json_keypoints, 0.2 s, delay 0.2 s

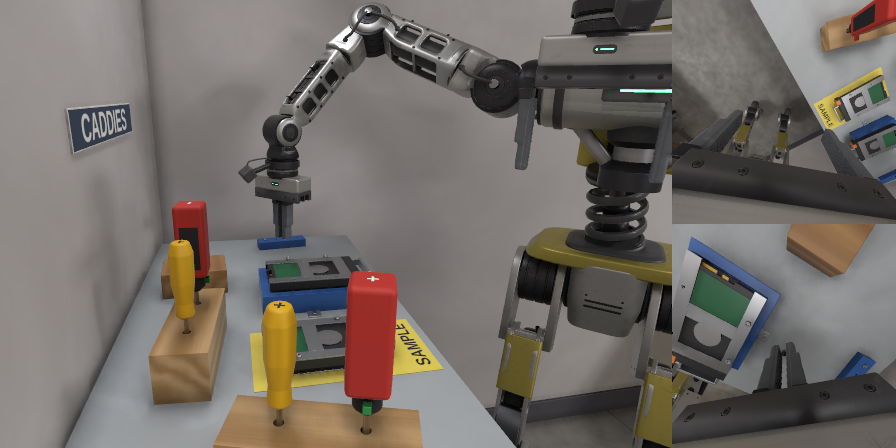R 227 -589 99, -1 0 -100, 0 -100 0, 8. L 400 -52 316, 0 0 -100, 0 -100 0, 110. Base. Camera 914 -29 376, -81 -51 -28, -54 84 2
{"right": {"points": [227.3, -588.9, 219.5, 226.7, -575.4, 99.4, 226.7, -603.4, 99.5]}, "left": {"points": [399.9, -51.9, 435.8, 400.3, -116.9, 315.8, 400.1, 13.1, 315.8]}, "base": [0.0, 0.0, 0.000]}

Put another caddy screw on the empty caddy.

{"right": {"points": [293.6, -520.6, 219.3, 293.5, -510.7, 99.3, 293.5, -530.7, 99.3]}, "left": {"points": [400.1, -51.8, 436.1, 400.5, -116.9, 316.1, 400.2, 13.1, 316.0]}, "base": [0.0, 0.1, 0.000]}
